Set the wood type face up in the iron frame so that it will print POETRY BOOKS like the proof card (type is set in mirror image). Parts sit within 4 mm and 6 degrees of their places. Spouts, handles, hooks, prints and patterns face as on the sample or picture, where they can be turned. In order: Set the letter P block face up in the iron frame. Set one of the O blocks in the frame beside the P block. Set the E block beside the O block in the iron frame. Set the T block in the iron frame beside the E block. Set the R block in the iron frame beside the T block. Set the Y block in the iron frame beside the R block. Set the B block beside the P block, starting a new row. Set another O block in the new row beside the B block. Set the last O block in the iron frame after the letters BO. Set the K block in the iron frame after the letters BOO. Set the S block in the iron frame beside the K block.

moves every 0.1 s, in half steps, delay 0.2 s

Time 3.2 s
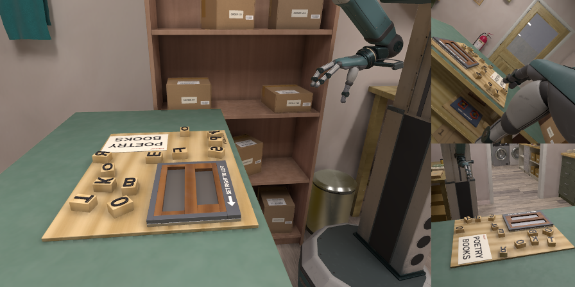C523 R586545464456588485414453481096t515488623i521606624m504606625e572449465

hold
B500500503
B500500511
B500500523
B500500535
B500500546
R500500498 B500500554
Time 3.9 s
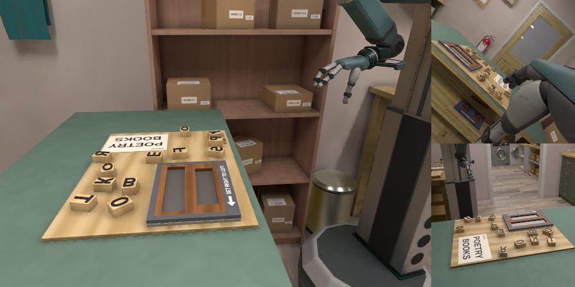C523 R588545459457588483415453476096t515488623i521606624m504606625e574449459

B500500562
B500500568
B500500573
B500500576
R502500500500500500500 B500500578
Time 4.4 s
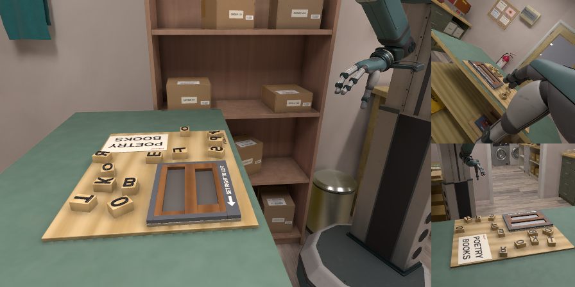C523 R597545441462588473423453456096t515488623i521606624m504606625e584449437

B500500578
B500500576
B500500572
B500500567
B500500560
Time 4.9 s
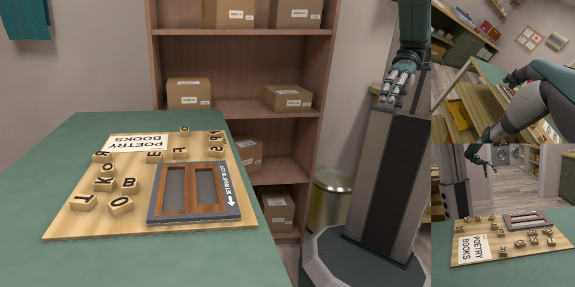C523 R615545423472588463439453436096t515488623i521606624m504606625e603449415

B500500551
B500500542
R498500500 B500500532
B500500521
B500500509
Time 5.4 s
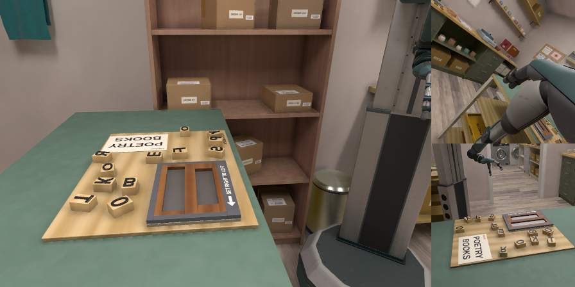C523 R628545414479588458452453426096t515488623i521606624m504606625e618449405

B504500499
B512500492
R498500500 B522500485
B532499479
B541499473
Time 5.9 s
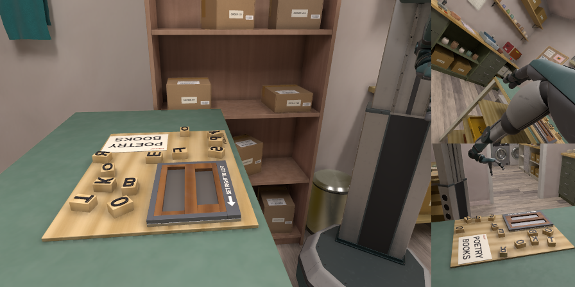C523 R625545410478588458452453426096t515488623i521606624m504606625e615449401

B549499469
B556498465
B561498461
B564498460
B567497459
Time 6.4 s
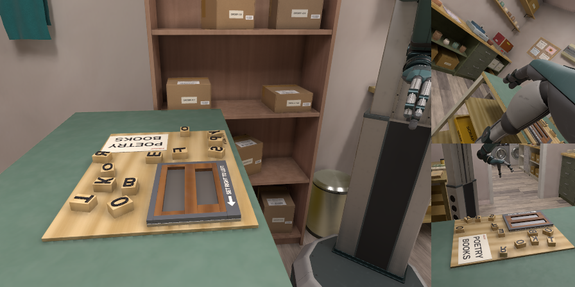C523 R600545393473588461443453432096t515488623i521606624m504606625e588449385

R498500502 B568497457
B567497459
R498500500500500500500 B564498461
B560498463
B555498465
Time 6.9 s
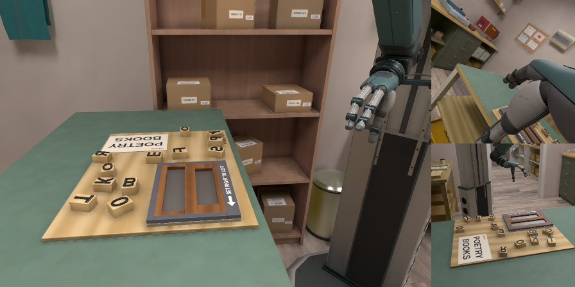C523 R563546376468588466433454442096t515488623i521606624m504606625e551449370

B548498469
B540499476
B532499482
B523499486
B512499492
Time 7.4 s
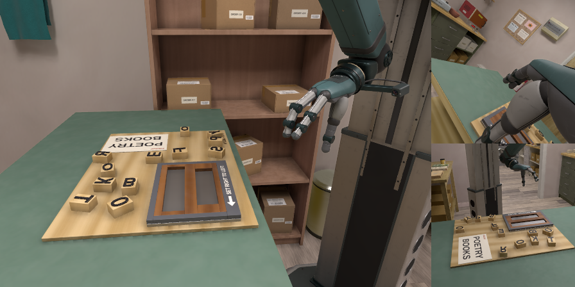C523 R537546367464589470427454450096t515488623i521606624m504606625e525449363

hold
hold
hold
hold
hold
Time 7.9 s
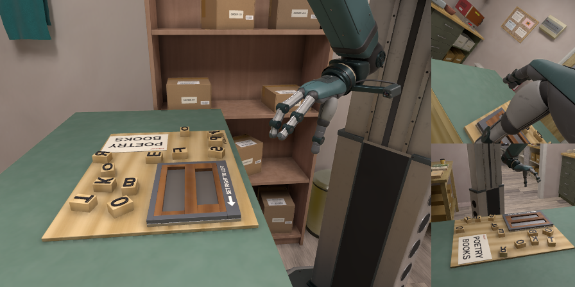C523 R535545367464588470426453451096t515488623i521606624m504606625e522449362

hold
hold
R502500500
hold
hold
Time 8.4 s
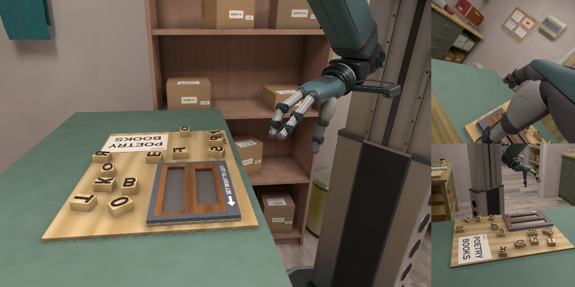C523 R535545367464588470426453451096t515488623i521606624m504606625e521449362

R500504500 B500500500
R500516500e500516500
R500532500e500532500
R500542500e500542500
R500544500e500544500
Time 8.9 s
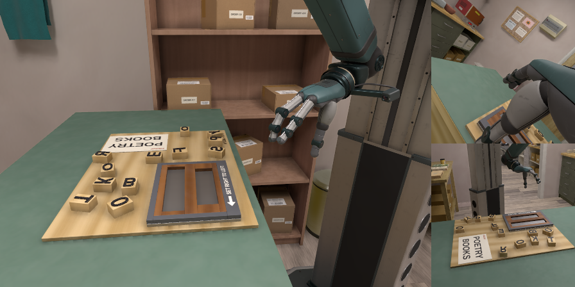C523 R535549367464588470426453451096t515488623i521606624m504606625e522453362

R500540500e500540500
R500528500e498528500
hold
hold
hold
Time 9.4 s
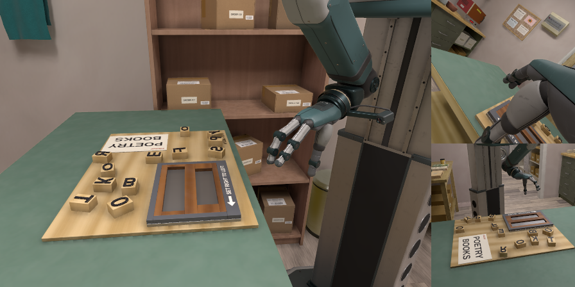C523 R535558367464588470426453451096t515488623i521606624m504606625e521462362

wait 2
R500500500
Ri499500500m500490500
Ri497500500m500466493
Ri495500500m501446471
Ri495500500m502453457
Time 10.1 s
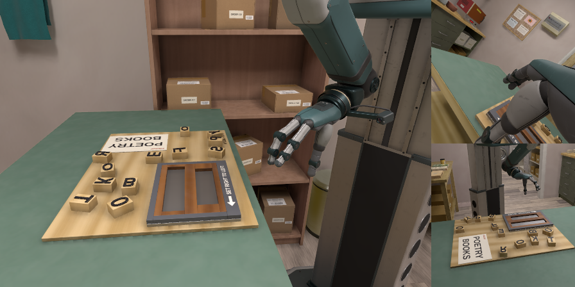C523 R535558367464588470426453451096t515488623i520606624m504591624e521462362

Rm502475463
hold
Rm500498493
Rm500500495
R498500502t500506502i500488502m500500496
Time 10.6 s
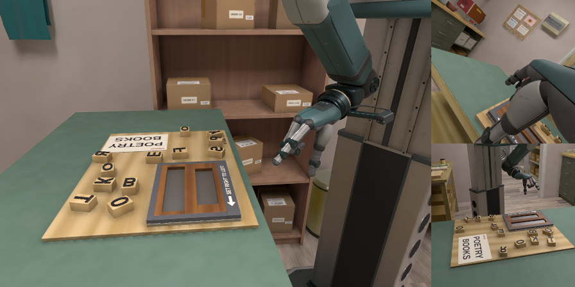C523 R535558367464588470426453451072t515488623i515605624m506544578e521462362

R488498508502504498500t500512502i500483502
R474496519507510497500t500511501i500485501
R450494539511520496500t500511500i500490500
R425492561513528494500t500509499i500497499
R408492584518536491500t500503500
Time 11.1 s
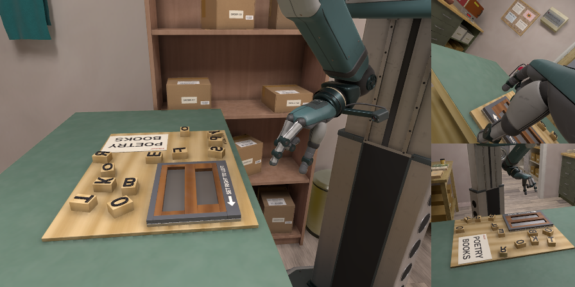C523 R529557371463590478422457455050t515501625i515587626m506544575e516457369

R402494605518540489500t500510500i501487499m500500498
R405498620519540487500t500504500i500498501m500500499
R415504632517540485500t500513500i500489500m500500499
R432512640516536483500t500499500i500506500m500500501
R448520641514534480500i500505500
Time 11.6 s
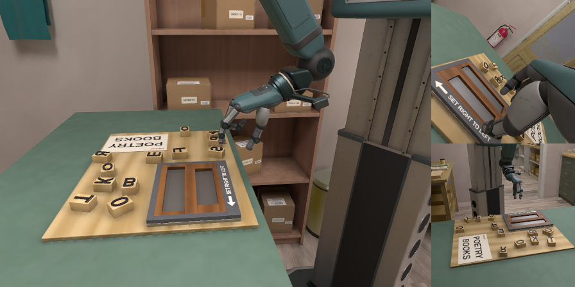C523 R504557400470595504406472481034t515512625i515579626m506544573e506436403

R465528638512530480500
R478534632510526482500
R489538618508522481500
R498538604508516481500
R502534582505512485500
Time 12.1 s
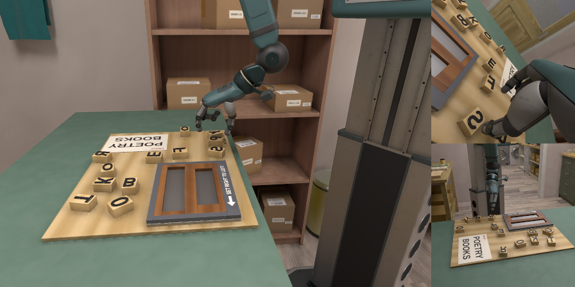C523 R496565436491598519401490505039t515510625i515584626m506544574e509430433

R504528562502510488500
R504518540502506492500
R504510523
R502506511502500498500
R501502504
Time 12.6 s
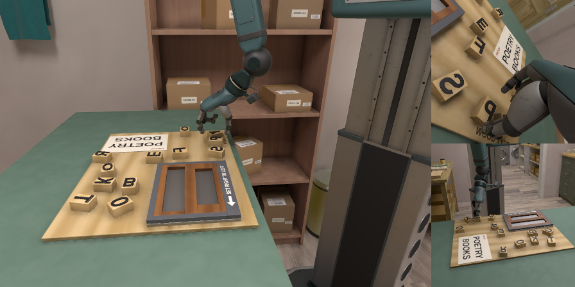C523 R497572450502598522401500512040t515509625i515584626m506544574e512432444

hold
hold
R500508500t500504500i500496500
R500516498
R500520498t500505500i500495500
R498520498i500495500
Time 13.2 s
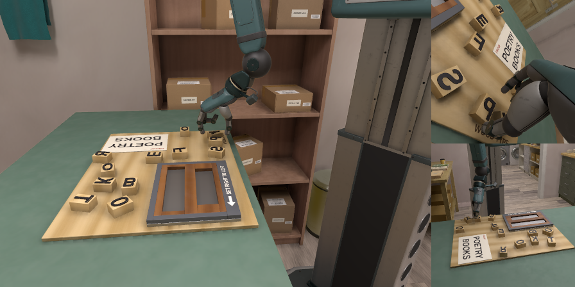C523 R497573451503597522401500512037t515511625i515582626m506544574e512434445

R498518500t500503500i500495500
R500514500t500503500i500495500
Rt500504500i500494500
R500502500498502500500t500504500i500494500
R500502500492510500500t500505500i500494500
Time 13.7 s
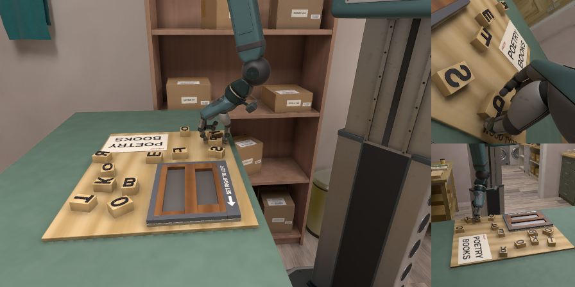C523 R497578450502597522401500511028t515516625i515574626m506544574e511439445

R500502502485520503500t500503499i500497499
R501500504478530506500t500505499i500495499m500500497
R501500506474538507500t501505499
R501500506474540509500t501507499i501493499m500500497
R503500505475540511500t501506499m500500497
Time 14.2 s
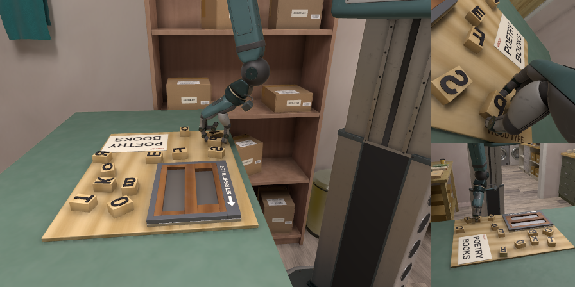C523 R497578450502600509404500529025t515518624i515571626m506544573e512438447

R505502505475540513500
R503502505477540514500m500500497
R504502503481532513500
R504500503488522510500
R502492502495510505500
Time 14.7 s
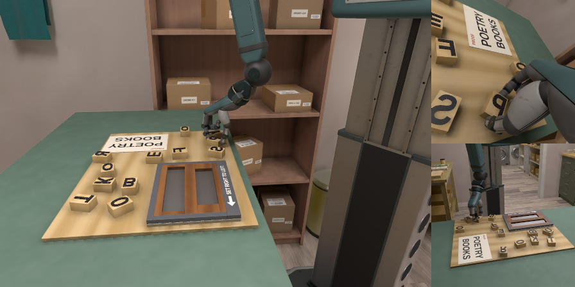C523 R497578451490599487422500562025t515518624i516571626m506544568e513440449

R500480500
R498464498
R497456493500496500500
R488458477503488496500
R476464457503478494500
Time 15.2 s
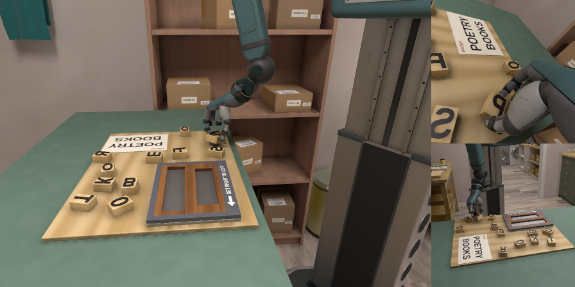C523 R497573451486598484426500568025t515518624i516571626m506544567e514434449

R461472429506466491500
R449478408508454489500
R441488395511448488500
R439496386511446488500
R440506388510450490500
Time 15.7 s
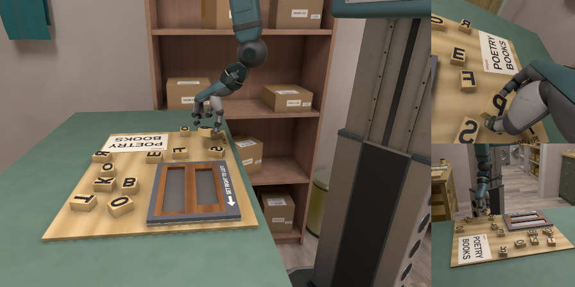C523 R488565434497599488410503543025t515518624i516571626m506544567e510424431

R445514395510454492500
R456518412507462493500
R465516430505472495500
R477512451503482496500
R488506469502488498500
